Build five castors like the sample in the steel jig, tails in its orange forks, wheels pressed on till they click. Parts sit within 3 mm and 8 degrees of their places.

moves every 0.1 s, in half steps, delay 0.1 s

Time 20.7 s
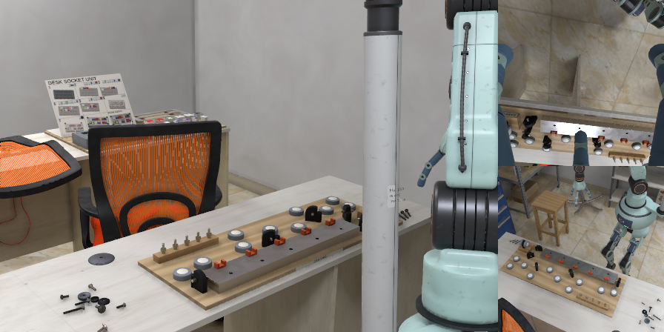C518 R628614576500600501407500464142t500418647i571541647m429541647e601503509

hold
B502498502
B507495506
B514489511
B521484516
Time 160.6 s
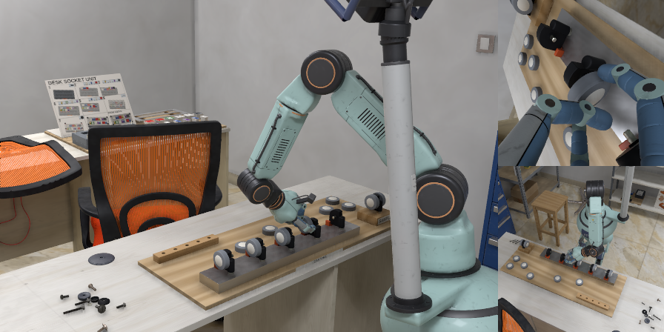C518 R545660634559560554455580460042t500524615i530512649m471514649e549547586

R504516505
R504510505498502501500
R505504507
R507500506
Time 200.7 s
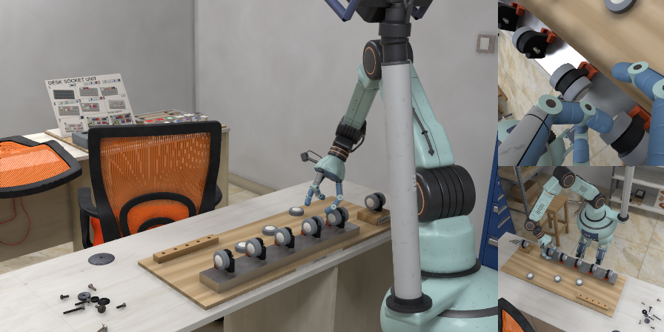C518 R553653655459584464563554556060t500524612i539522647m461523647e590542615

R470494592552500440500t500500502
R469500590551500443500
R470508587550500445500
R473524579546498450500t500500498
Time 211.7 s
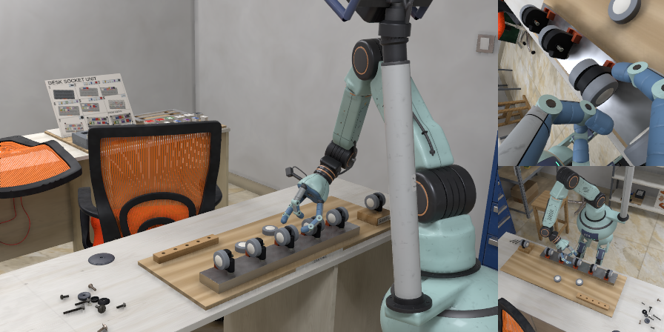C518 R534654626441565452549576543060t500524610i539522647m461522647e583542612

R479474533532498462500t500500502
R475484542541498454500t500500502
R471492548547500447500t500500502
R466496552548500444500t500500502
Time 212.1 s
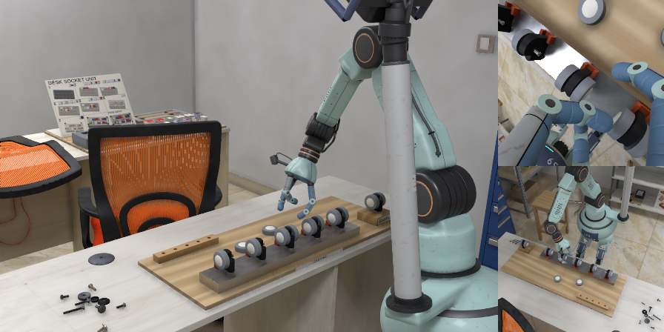C518 R531650634465589471567545559060t500524613i539522647m461523647e581533600

R466500552548500444500
R467508549549500446500
R467516545546498450500t500500498
R472532541541498454500t500500497
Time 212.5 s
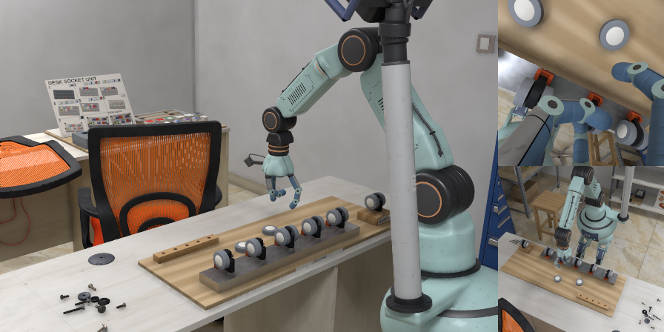C518 R524651646504600505575493565060t500524614i539522647m461523647e572535594

R478550536537500460500
R482566530531500467500
R485576526528500468500
R487572521523500473500
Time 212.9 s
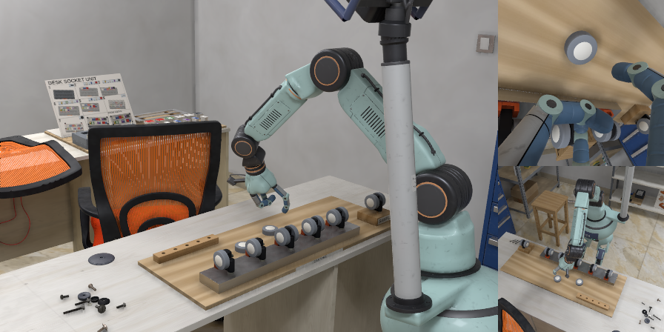C518 R520661654532590529568457559060t500524611i539522647m461523647e556547597

R492564517519498479500t500500501
R496546511513498485500
R499528507509500490500t500500502
R499514503t500500502
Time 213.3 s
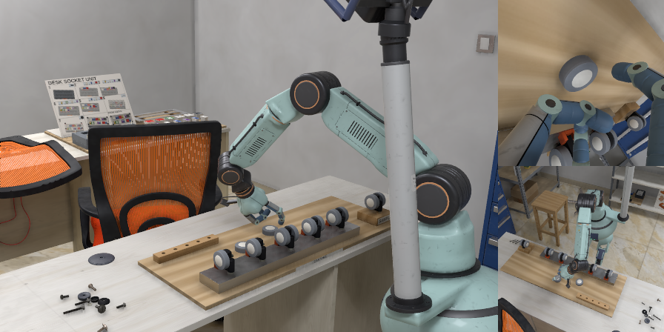C518 R518673658544581539561441553060t500524612i539522647m461523647e545562600

Rt500500502
hold
Rt500500498
Rt500500497
R500508500
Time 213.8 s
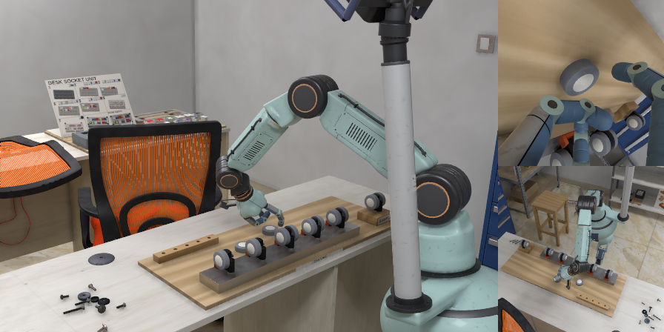C518 R518674658545580540560440552060t500524614i539522647m461523647e543564600

R500516500
R500524500
R500528500t500500501
R500524500
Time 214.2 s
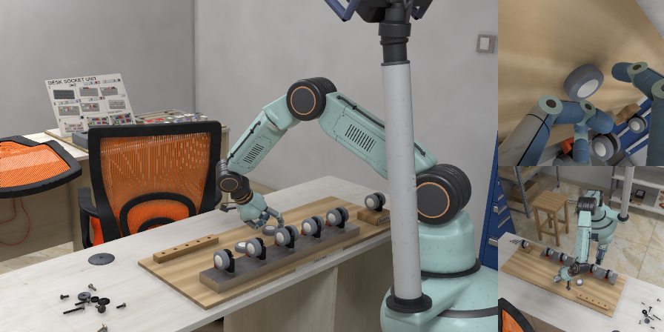C518 R518677658545580540560440552060t500524611i539522647m461523647e542566601

R500516500t500500502
R500508500t500500502
hold
hold
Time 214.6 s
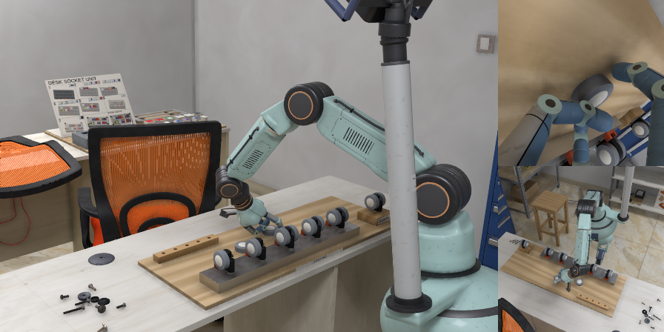C518 R518681658545580540560440552060t500524614i539522647m461523647e541569602

Rt500500498
Ri491495500m508495500
Rt500500498i486492501m513492501
Ri486492500m513492500
Ri487493499m514492499
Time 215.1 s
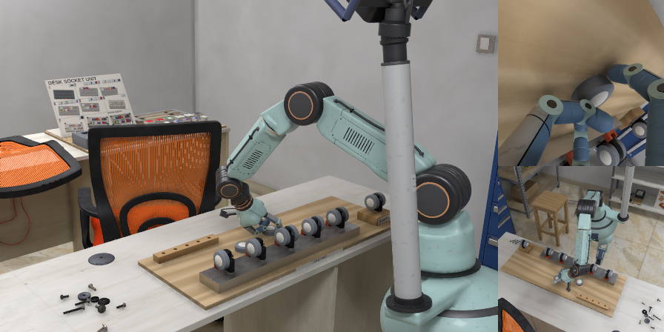C518 R518681658545580540560440552051t500524612i532519647m467519647e541569602

Rt500500501i484491497m515492498
Ri484492497m516493498
Rt500500501
Rt500500502
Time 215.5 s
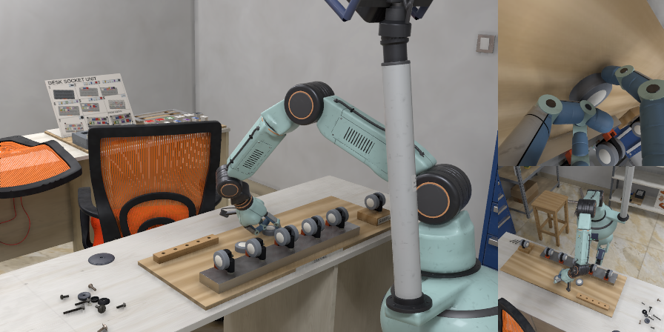C518 R518680658545580540560439552045t500524613i530515650m470515650e541569601

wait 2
R500500500i484494496m515494496
R500490500
R499470498499500503500i485495496m515495496
R499450494495500504500i486498497m515499497
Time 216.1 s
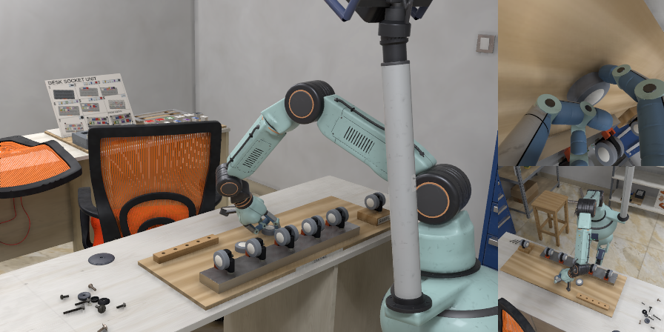C518 R518679658545580540560440552043t500524615i529513649m470512649e542568601

R502432490492500508500
R501416487490500511500i486499497
R500408480487500515500
R501410473482500519500m514498496
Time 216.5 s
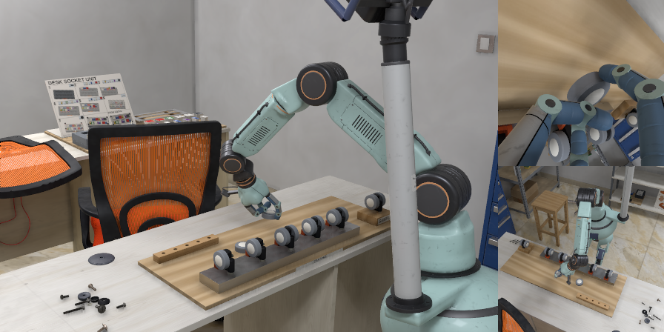C518 R518663655539585535564448556043t500524614i530513650m470513650e548556598

R504428463474500526500
R504448455467500534500
R503470442460500544500
R505488432454502550500
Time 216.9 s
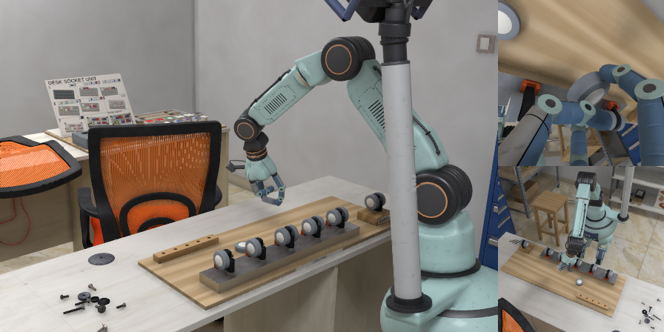C518 R518649646517597517572476565043t500524615i530513650m471512649e562540593

R506496428451502554500
R506500428448500555500
R504504429448500555500
R503510431450502555500
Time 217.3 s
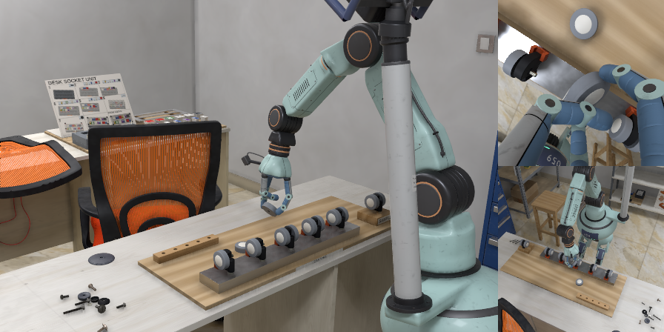C518 R518648628478596481571529564043t500524615i530513650m471513649e574532591

R502520434455502552500
R503534442461500545500
R502544455468500536500
R501546467475500528500
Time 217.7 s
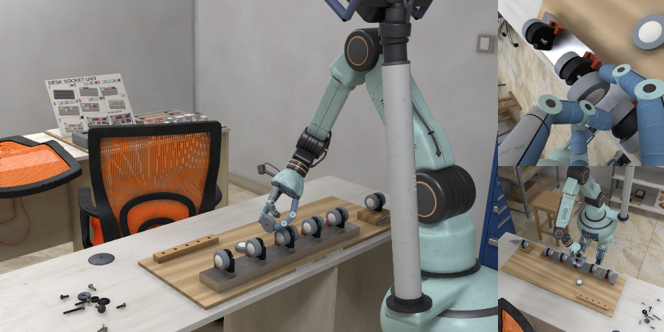C518 R518653614448572454553569548043t500524615i530513650m471513649e576535599

R501536478484500518500
R501526487491502510500
R502514495496502506500
hold
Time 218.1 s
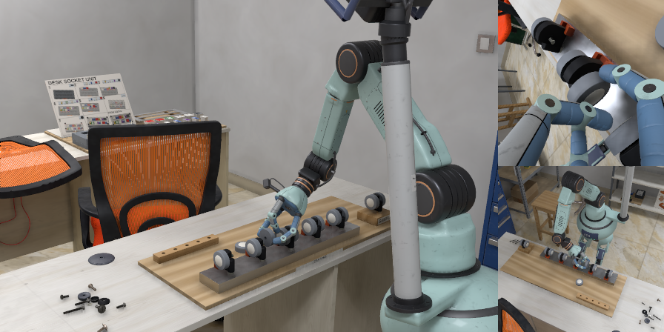C518 R517659610439560448545580541043t500524614i530513650m471513649e573544609

R500500500
hold
hold
R499508498499500498500
R498516495501502497500
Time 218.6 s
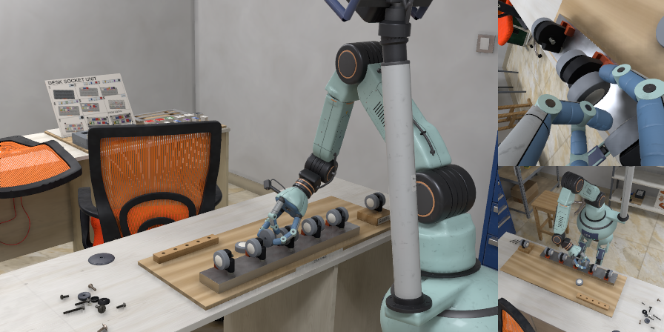C518 R517660610439560448544580540043t500524614i530513650m471513649e573544609

R498516495
R498510495
R496504495
R493500494
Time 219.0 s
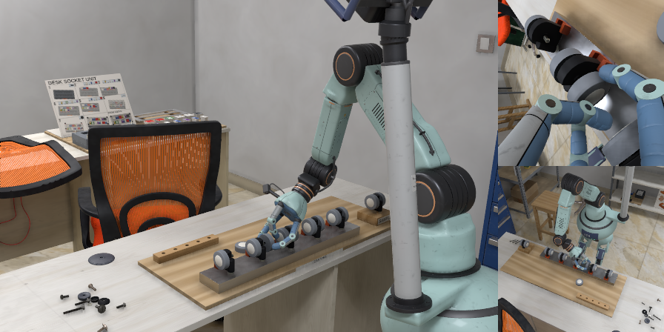C518 R517663609439561449545580540043t500524615i530513650m471513649e572546610

R492500492
R492500492
R497500497500502500500
hold
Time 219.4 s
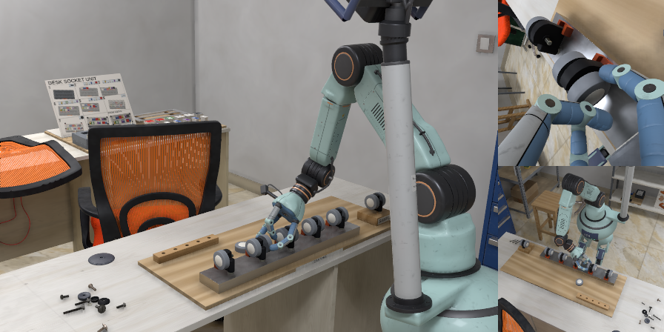C518 R515663607439561449546579540043t500524614i530513650m471513649e571545609

hold
hold
R494500496
R491500493
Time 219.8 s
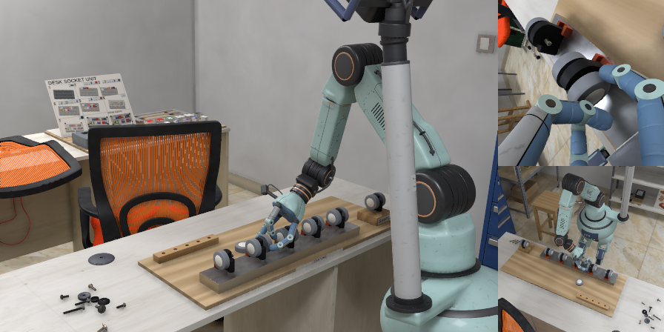C518 R515663607439561449546580540043t500524615i530513650m471513649e571545609

R492500491
R492500492
R492500492
R493502494
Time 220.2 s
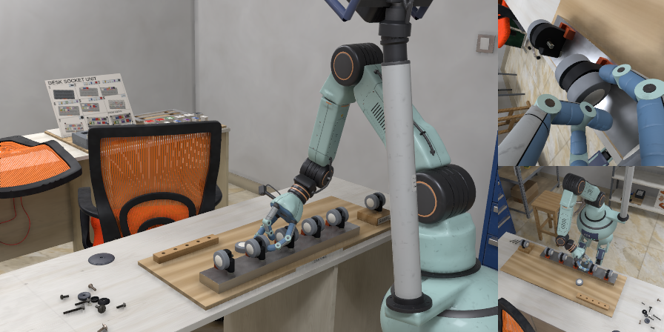C518 R514662606439561450546579540043t500524614i529513650m471512649e570545608

R497502499
R501502502500498500500
R504502505
R507502506
